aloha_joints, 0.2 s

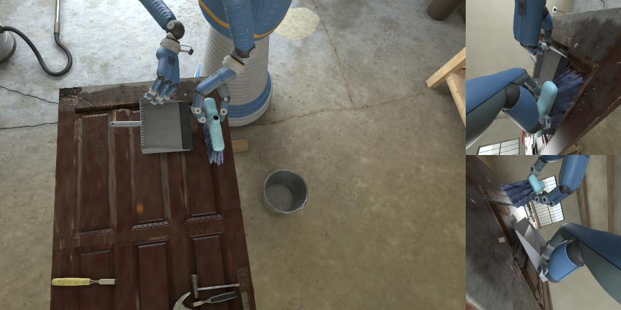R joints 33 27 110 111 -26 53 -151, 675 15 883, 75 -12 -65, 49 77 42, 0, tips 26 61 197, 36 84 198, 7 87 199, -22 81 193. L joints 123 -9 0 134 3 68 -54, 606 287 938, 52 51 -68, -70 71 0, 40, tips 27 -42 198, 37 -108 200, 6 -109 200, -22 -103 194. Torso joints 355. Camera 1079 650 2160, -30 -15 -94, -60 80 6
[2.147, -0.162, 0.001, 2.340, 0.053, 1.194, -0.943, 0.26, 0.027, -0.042, 0.198, 0.037, -0.108, 0.200, 0.006, -0.109, 0.200, -0.022, -0.103, 0.194, 0.572, 0.473, 1.920, 1.940, -0.449, 0.932, -2.633, 0.00, 0.026, 0.061, 0.197, 0.036, 0.084, 0.198, 0.007, 0.087, 0.199, -0.022, 0.081, 0.193, 0.355]

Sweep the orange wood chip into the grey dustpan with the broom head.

[2.148, -0.162, 0.001, 2.340, 0.053, 1.187, -0.944, 0.17, 0.029, -0.075, 0.188, 0.036, -0.088, 0.194, 0.007, -0.097, 0.196, -0.022, -0.103, 0.194, 0.580, 0.474, 1.903, 1.940, -0.460, 0.935, -2.612, 0.00, 0.030, 0.087, 0.187, 0.036, 0.067, 0.191, 0.008, 0.073, 0.192, -0.021, 0.079, 0.192, 0.355]
